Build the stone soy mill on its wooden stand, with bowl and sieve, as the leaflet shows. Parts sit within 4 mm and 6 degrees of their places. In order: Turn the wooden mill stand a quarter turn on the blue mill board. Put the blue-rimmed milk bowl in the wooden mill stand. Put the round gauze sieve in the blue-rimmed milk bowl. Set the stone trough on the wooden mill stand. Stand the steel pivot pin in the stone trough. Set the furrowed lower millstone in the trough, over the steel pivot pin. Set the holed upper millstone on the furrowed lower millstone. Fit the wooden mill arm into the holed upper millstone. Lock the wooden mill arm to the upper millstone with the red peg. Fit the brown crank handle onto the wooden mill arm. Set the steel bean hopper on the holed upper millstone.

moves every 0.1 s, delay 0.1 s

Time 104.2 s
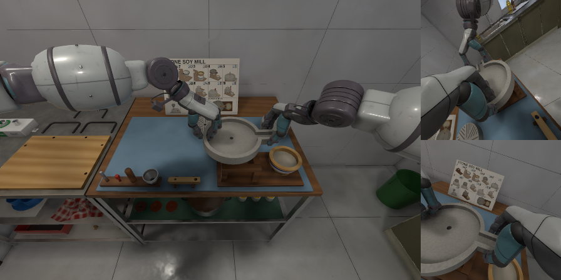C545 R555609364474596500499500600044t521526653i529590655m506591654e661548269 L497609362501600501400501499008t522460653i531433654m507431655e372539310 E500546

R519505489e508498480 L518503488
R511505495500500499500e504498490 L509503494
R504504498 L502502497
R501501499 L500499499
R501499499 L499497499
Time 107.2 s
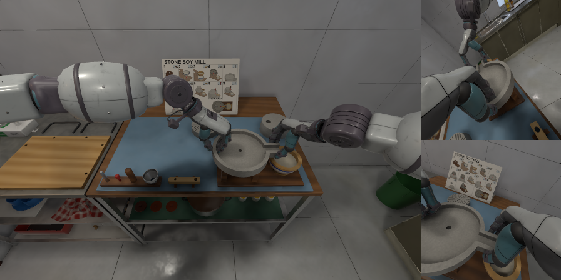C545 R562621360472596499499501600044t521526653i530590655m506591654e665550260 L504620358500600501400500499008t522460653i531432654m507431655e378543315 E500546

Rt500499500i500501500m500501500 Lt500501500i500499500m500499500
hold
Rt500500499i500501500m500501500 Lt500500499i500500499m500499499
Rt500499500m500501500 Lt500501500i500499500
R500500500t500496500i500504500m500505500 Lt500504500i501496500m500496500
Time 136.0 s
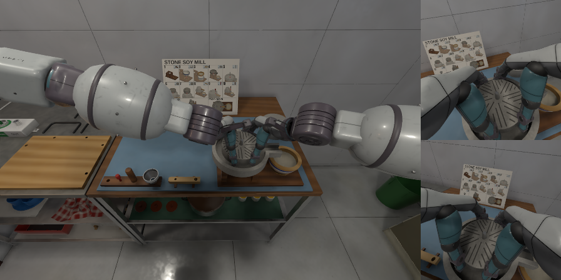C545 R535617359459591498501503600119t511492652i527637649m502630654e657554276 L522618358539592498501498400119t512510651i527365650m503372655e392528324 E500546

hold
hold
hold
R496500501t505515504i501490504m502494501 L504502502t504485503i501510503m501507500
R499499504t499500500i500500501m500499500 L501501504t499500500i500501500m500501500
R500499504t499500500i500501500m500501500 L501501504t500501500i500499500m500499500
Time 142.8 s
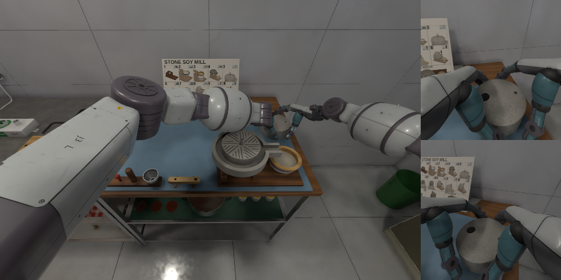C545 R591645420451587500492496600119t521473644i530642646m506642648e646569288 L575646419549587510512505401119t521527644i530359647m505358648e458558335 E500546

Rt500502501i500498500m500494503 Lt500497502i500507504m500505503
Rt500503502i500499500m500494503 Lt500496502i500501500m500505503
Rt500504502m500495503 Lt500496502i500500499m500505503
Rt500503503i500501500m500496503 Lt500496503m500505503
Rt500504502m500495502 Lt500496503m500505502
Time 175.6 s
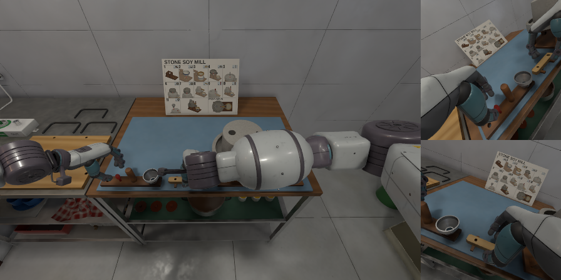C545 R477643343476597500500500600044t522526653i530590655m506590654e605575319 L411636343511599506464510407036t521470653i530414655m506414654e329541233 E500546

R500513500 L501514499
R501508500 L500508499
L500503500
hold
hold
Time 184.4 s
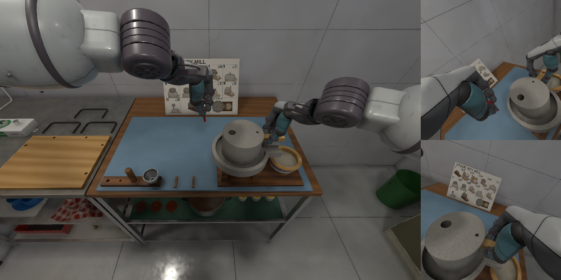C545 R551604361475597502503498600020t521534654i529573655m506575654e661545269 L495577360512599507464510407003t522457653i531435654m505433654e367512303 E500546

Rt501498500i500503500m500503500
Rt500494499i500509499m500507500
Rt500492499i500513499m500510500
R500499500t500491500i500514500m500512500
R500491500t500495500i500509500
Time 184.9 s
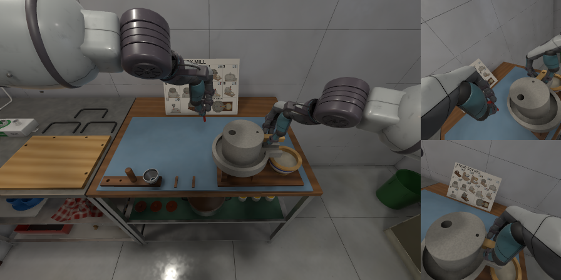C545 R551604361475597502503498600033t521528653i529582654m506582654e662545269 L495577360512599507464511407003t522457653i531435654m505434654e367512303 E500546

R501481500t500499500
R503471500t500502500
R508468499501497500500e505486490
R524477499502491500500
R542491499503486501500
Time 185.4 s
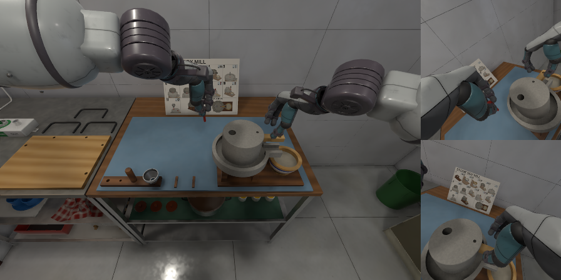C545 R553594361475597503502498600045t521525653i530591655m506590654e663542267 L495577360512599507464510407003t522457653i531435654m505434654e367512303 E500546

R553504499503483501500
R555508500504482501500 L503500500
R554510500504482501500 L510501500
R552511500504482502500 L519502501
R549512501504483501500 L532502501e528495523
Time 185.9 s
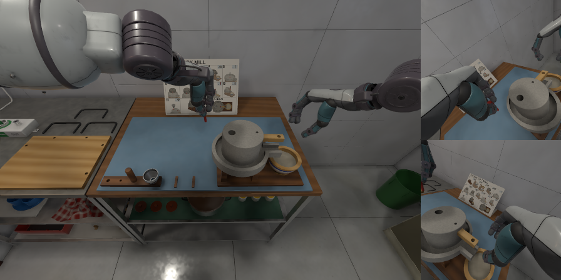C545 R578594361474596501473492596044t521526653i529591655m506590654e670541245 L496577360512599507464511407003t522457653i531435654m505434654e368512304 E500546

R544513501504485501500 L543502500e538492528
R530513500502490501500 L550502499e544492530
R515513500501495500500 L551502499e547494529
R504510500 L550502500e548496527
R500506500500499500500 L549502500e548497525
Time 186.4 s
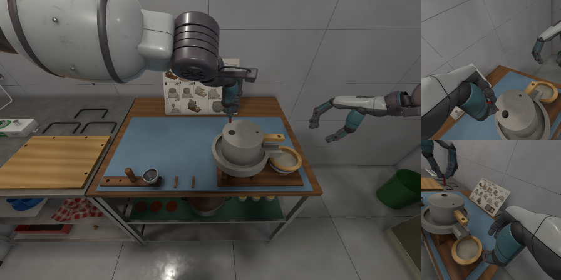C545 R596600360472596500453486587044t521526653i529591655m506590654e671541236 L518578360511599506464510407003t522457653i531435654m505434654e388508317 E500546

R499503499e500497501 L546505499499500499500e545501521
L541508499e540503517
L527511500
R500502500 L511515500m501507496
L501510500
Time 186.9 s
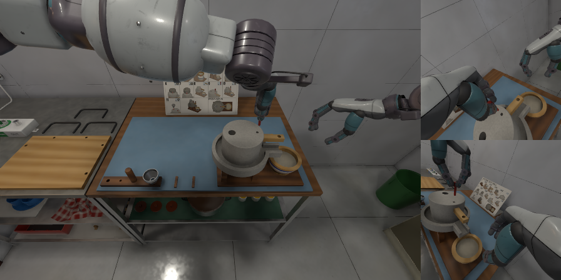C545 R596602360472596500452486587044t521526653i529591655m506590654e671541236 L540582360512599505464509407003t522457653i531435654m505434654e409509328 E500546

L498506500
hold
hold
L501501500
hold
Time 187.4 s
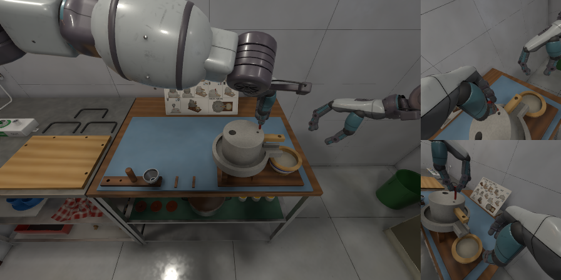C545 R596602360472596500452486587044t521526653i529591655m506590654e672541236 L540585360512599506464510407002t522457653i531435654m505434653e410512328 E500546

hold
hold
hold
L501499498502500503500
L501499497504500506500
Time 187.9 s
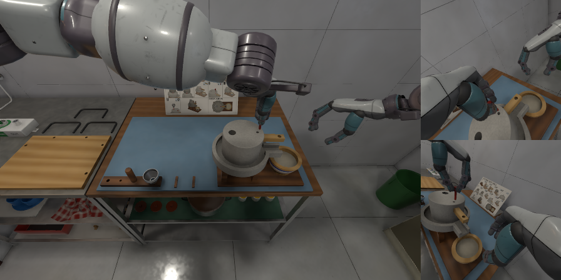C545 R596602360472596500452486587044t521526653i529591655m506590654e672541236 L540585360512599506464510407002t522457653i531435654m505434653e410512329 E500546

L502499496504500507500
L501500497503500506500
L500500498502500504500
L500501498502500502500
L500501499501500501500
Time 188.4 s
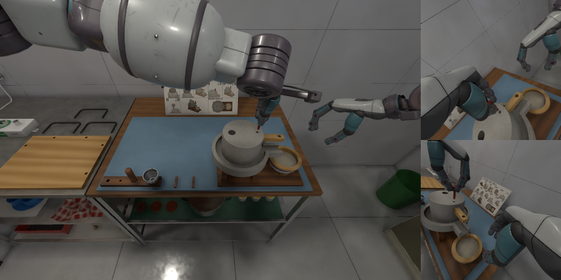C545 R596602360472596500452486587044t521526653i529591655m506590654e672541237 L540585359503599511463511408002t522457653i531435654m505434653e415508329 E500546

L500500500500500501500
hold
hold
hold
hold
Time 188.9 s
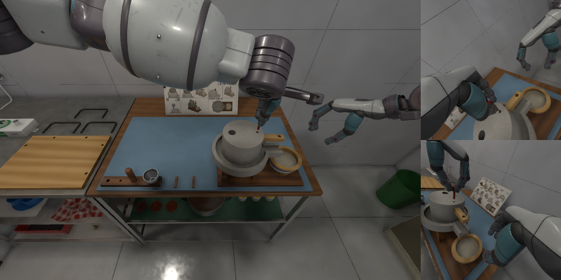C545 R596602360472596500452486587044t521526653i529591655m506590654e672541236 L540585359501599512463512408002t522457653i531435654m505434653e416507329 E500546

L499502501499500499500
L499505501499500497500
L499507501
L499507500e499501500
L500507500e502499500
L501508500e501502501
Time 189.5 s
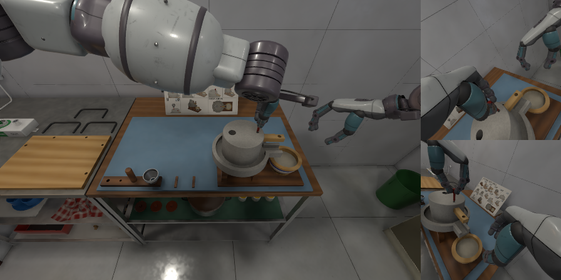C545 R596602360472596500452486587044t521526653i529591655m506590654e672541236 L540587359504599511463512408002t522457653i531435654m505434653e415510329 E500546

L501512500e503509503
L500516500e502510503
L500514501e501508502
L500512501t502481493
L499514499
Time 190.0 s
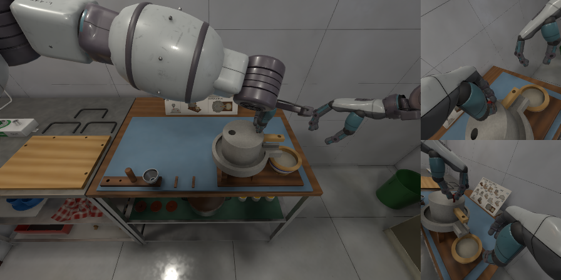C545 R596602361472596500452486587044t521526653i529591655m506590654e672541236 L540593359504599511463512408003t522457653i531435654m505434653e416513330 E500546

L500506500
hold
hold
hold
L500501500t501490497i499506497m501504498
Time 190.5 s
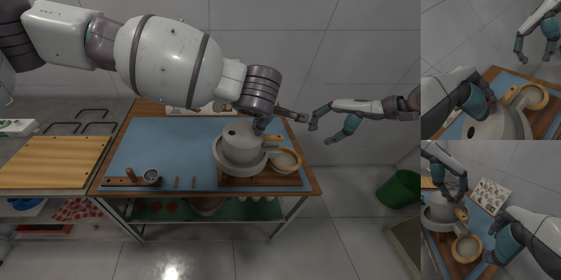C545 R596603361472596500452486587044t521526653i529591655m506590654e672541237 L540597359504599511463512408002t521457652i531435654m505433653e416515331 E500546

Lt500501500i500501500m500501500
Li500499500m500499500
L500500500t500501500
Lt500501500i500500499m500499499
Lt500502500i500499499
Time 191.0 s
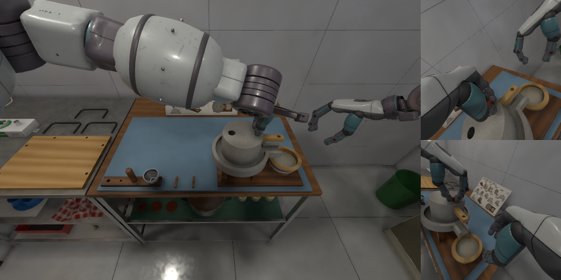C545 R596603361472596500452486587044t521526653i529591655m506590654e672541237 L540596359504599511463512408006t521458652i531433654m505431654e416515331 E500546

Lt500505500i500495500m500495500
Lt500510500i500486500m500488500
Lt500515500i499481500m501483500
L500499500t500519501i499484501m501486501
L500491500t501521501i499489501m500489501
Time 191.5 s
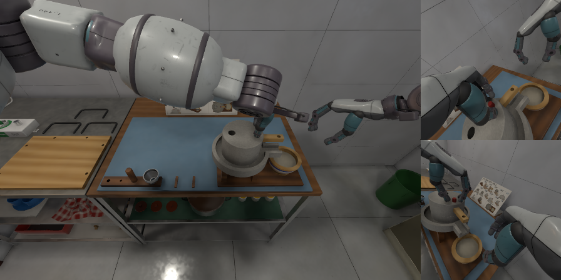C545 R596603361472596500452486587044t521526653i529591655m506590654e672541237 L540596359504599511463512408031t521468652i531417654m506417653e416515331 E500546

L499481499t501518500m500494501
L492473498500502501500t500504500e488483493
L481472497501506502500t499494500e476479488
L465485495502510502500t499490501e458487482
L452499494503514503500t500492501e444497477
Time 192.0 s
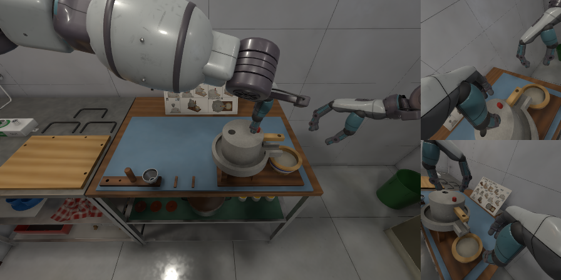C545 R596602360472596500452486587044t521526653i529591655m506590654e671540236 L535584358503599512458512410052t521481653i530409655m506409655e410508328 E500546

L444511493502516504500e439507473
L443513493502516504500t500498500e438509469
L445513493502516504500e440507465
L446514492502516504500e444508463
L446515492502516504500e448507460
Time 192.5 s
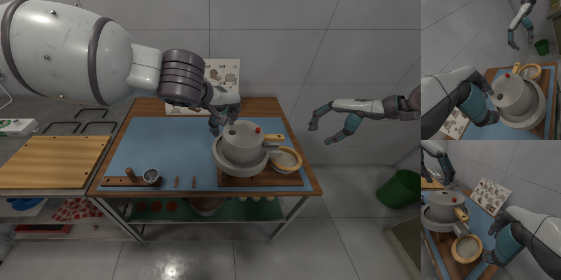C545 R596602360472596500452486587044t521526653i529591655m506590654e672541236 L507590354501599517433513427046t522475654i530409655m506409655e381510313 E500546

L446518493502516504500e452507459
Re501498500 L446518493502516504500e457504457
L446520493502515504500e462505457
L447520493502515504500
L448518494502515504500e466512456
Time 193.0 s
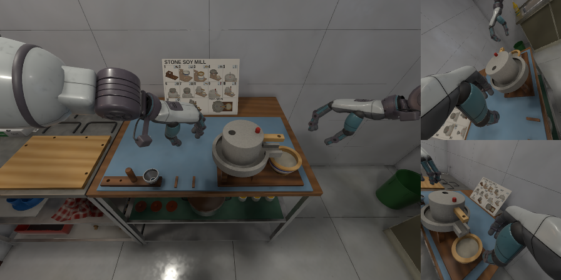C545 R596602360472596500452486587044t521526653i529591655m506590654e672540237 L479600350500598522414511450046t521475653i530409655m506409655e356514291 E500546

L447519494502515504500e469517456
Re500501500 L446520493502515505500e473514458
L448518494502515505500e476519460
L449519493502515504500e478530459
L448520493502515504500e480534458
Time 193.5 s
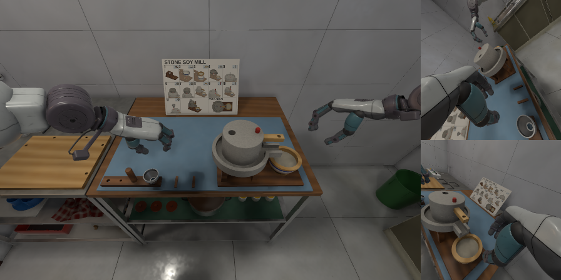C545 R596602360472596500452486587044t521526653i529591655m506590654e672540237 L451609346500596527403507476046t521475653i530409655m506409655e340522267 E500546

L447520493502515505500
L450519494502514505500
L457521494501513504500
L472519497500509503500
L487516499
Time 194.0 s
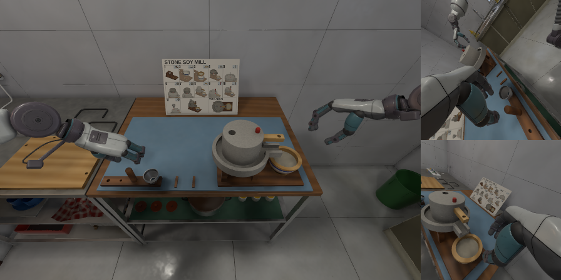C545 R596602360472596500452486587044t521526653i529591655m506590654e672540237 L427619343502595531400502501046t521475653i530409655m506409655e332535248 E500546

L497511501500501501500
L500507500
L500503500
hold
L500501500
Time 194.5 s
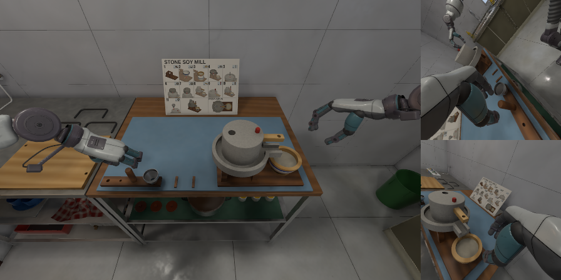C545 R596602360472596500452486587044t521526653i529591655m506590654e672540237 L425624342501595531400501503046t521475653i530409655m506409655e331536248 E500546

hold
hold
hold
L501507500
L501514500
L501520500e502499508
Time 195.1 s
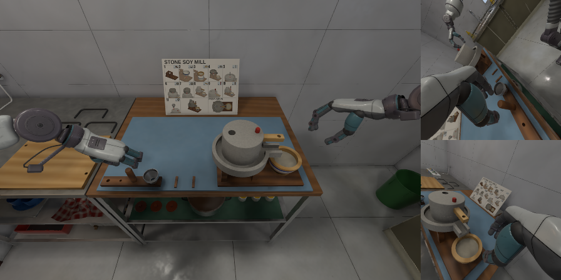C545 R596602360472596500452486587044t521526653i529591655m506590654e672540237 L425625343501595531400501503046t521475653i530409655m506409655e331537248 E500546

R500500500 L501520501500500501500
L500518501
L500515500
L500509499
hold
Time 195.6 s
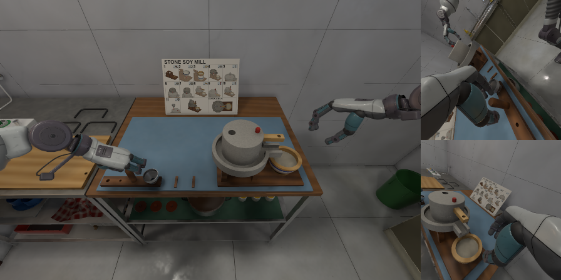C545 R596602360472596500452486587044t521526653i529591655m506590654e672540236 L425634342500595530400500503046t521475653i530409655m506409655e333537252 E500546

hold
Lt500498500i500502500m500502500
Lt500495500i500506500m500505500
Lt500495500m500505500
Lt500495500i500506500m500505500
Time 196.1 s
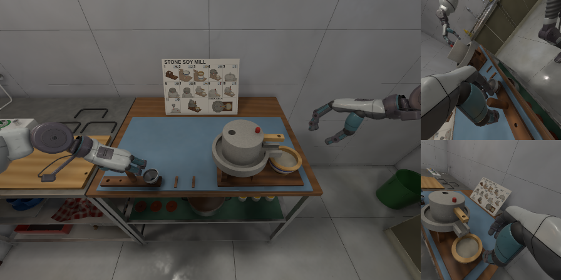C545 R596602360472596500452486587044t521526653i529591655m506590654e672540236 L425635342500595530400500503040t522473654i530413655m506412655e333537252 E500546

Lt500495500i500506500m500505500
Lt500495500i500506500m500505500
Lt500495500i500506500m500505500
Lt500495500i500506500m500505500
Lt500495500i500506500m500505500
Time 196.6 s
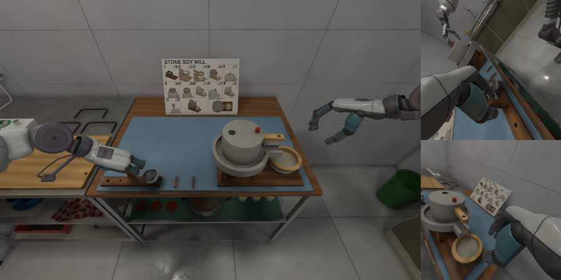C545 R596602360472596500452486587044t521526653i529591655m506590654e672540236 L425635342500595530400500503024t522465654i530422655m506420655e333537252 E500546

Lt500498500i500503500m500505500
Lt500500499i500501500m500506500
Li500500499m500506500
Lm500506499
Lt500499500m500506500
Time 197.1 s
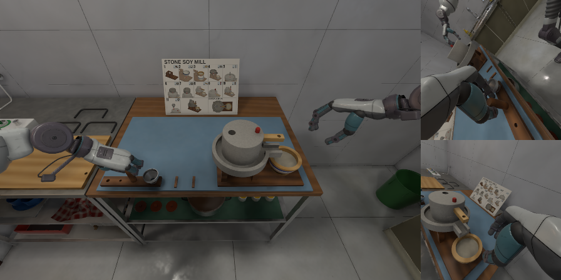C545 R596602360472596500452486587044t521526653i529591655m506590654e672540236 L425635342501595530400500503019t521465653i530424655m506428655e333537252 E500546

Lm500505500
Lm500505500
Lt500495499i500503499m500499499
Lt501491498i500505499m500499499
Lt501489497i500507498m500500499
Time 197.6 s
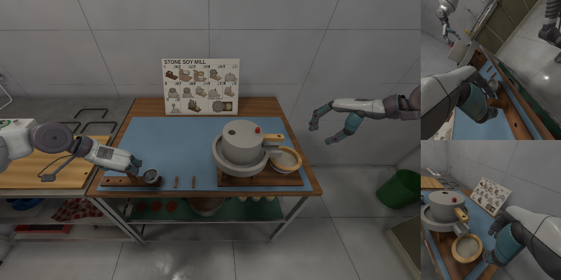C545 R596602360472596500452486587044t521526653i529591655m506590654e672540236 L425635342500595530400500503015t521464653i530424655m506434654e333537252 E500546

hold
Lt501491498i499509497m500502499
hold
hold
L500490500
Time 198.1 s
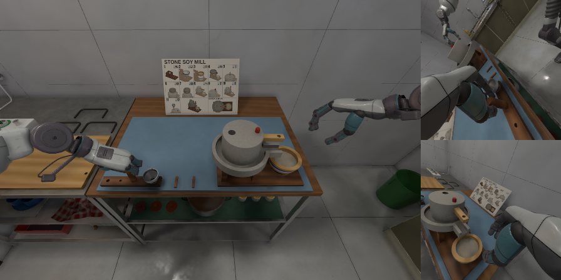C545 R596602360472596500452486587044t521526653i529591655m506590654e672540236 L425635342501595530400500503012t521462653i530424655m506435653e333537252 E500546

L501479500
L506469501500501500500
L514466501500502500500
L526467503499504500500e505487516
L536471504499505500500
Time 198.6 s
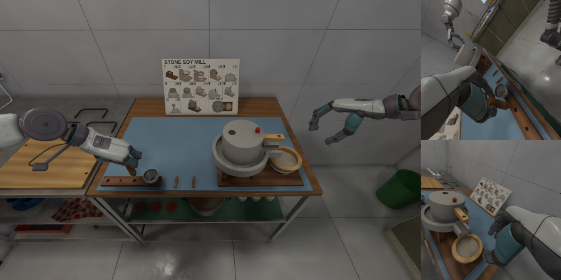C545 R596602360472596500452486587044t521526653i529591655m506590654e672540237 L429622343501595531400500505012t521462653i530424655m506435653e332536251 E500546

L542474506500506500500
L544475505500506500500
L545475505500506500500e517483537
L545476504500506500500e519481537
L545476505500506500500e520482536
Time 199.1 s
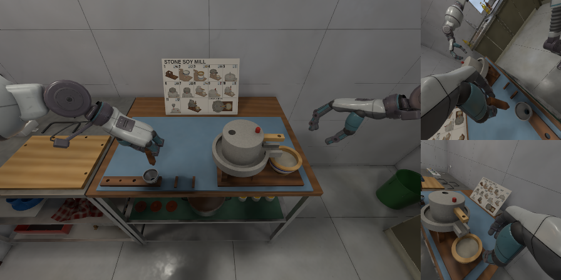C545 R596602360472596500452486587044t521526653i529591655m506590654e672540236 L451608345504595530401499515012t521462653i530424655m506435653e339527267 E500546

L544476505500506500500e522483535
L544477505499506500500e525483536
L544476505500506500500e527483535
L544477505500506500500e528484534
L545476505500506500500e529483532
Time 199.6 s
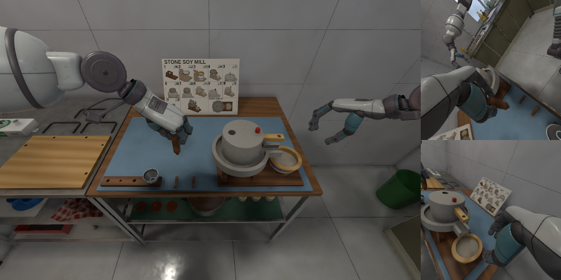C545 R596602360472596500452486587044t521526653i529591655m506590654e672540236 L475596348506596529403498526012t521462653i530424655m506435653e351518286 E500546

L545476505500506500500e530485531
L544476504500506500500e531486529
L544476505500506500500e533485528
L545476505500506500500e534486527
L545477505500506500500e536487526
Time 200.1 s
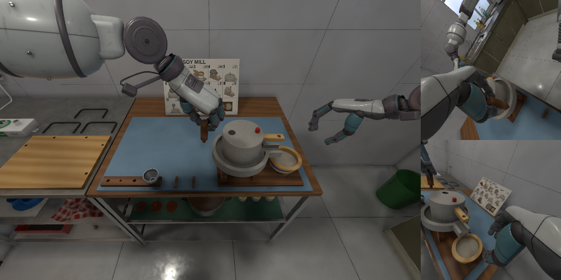C545 R596602360472596500452486587044t521526653i529591655m506590654e672541237 L498583351508596528407498536012t521462653i530424655m506435653e368510303 E500546

L545481505500506500500e536491525
L547481505500506500500e540491525
L548484505500506500500e540494524
L548488505500507500500e544496524
L548492506500507500500e543499522
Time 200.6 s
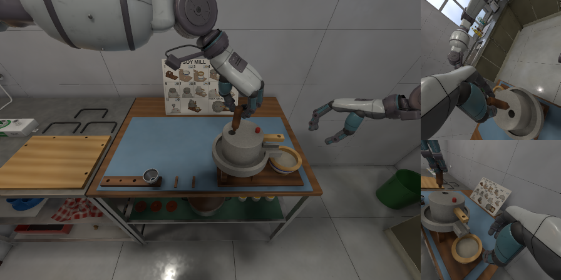C545 R596602360472596500452486587044t521526653i529591655m506590654e672540237 L523574354511596526412497546012t521462653i530424655m506435653e389504317 E500546

L549493506500507499500e546500521
L550497506500506500500e546504520
L549501506501506500500e547505518
L547513505500506500500e547511517
L543520505500506500500e543516515
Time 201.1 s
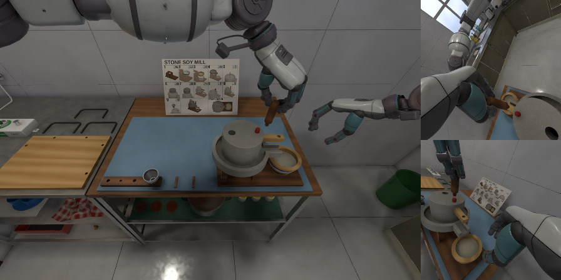C545 R596602360472596500452486587044t521526653i529591655m506590654e672540237 L548573357513596524418497557012t521462653i530424655m506435653e414505328 E500546

L538519505501505500500e539515512
L523520502e524515508
L509516501500501499500e509510504
L501507501
L499506499
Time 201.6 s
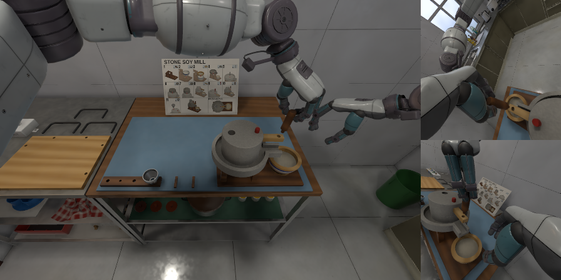C545 R596602360472596500452486587044t521526653i529591655m506590654e672540236 L562581359515596523422497562012t521462653i530424655m506435653e430512333 E500546

L500502500
hold
hold
hold
hold
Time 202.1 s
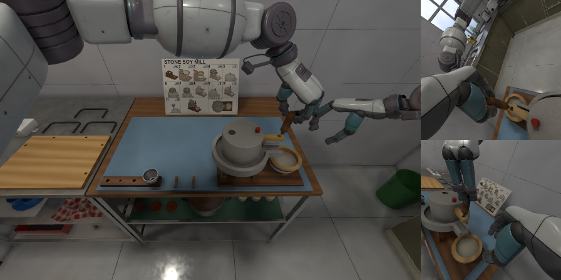C545 R596602360472596500452486587044t521526653i529591655m506590654e672540236 L562583359515596523422497562012t521462653i530424655m506435653e430513333 E500546

hold
hold
L497502502498500499500
L494503504497500499500
L495505504497500499500
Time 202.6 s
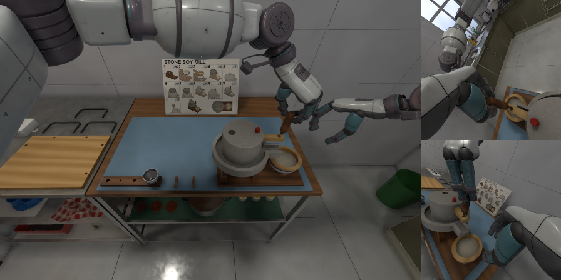C545 R596602360472596500452486587044t521526653i529591655m506590654e672540236 L561583359516596521421499562012t521462653i530424655m506435653e430513334 E500546

L498506501
L500508500
L500508500
L500509500t503491498
L500510500
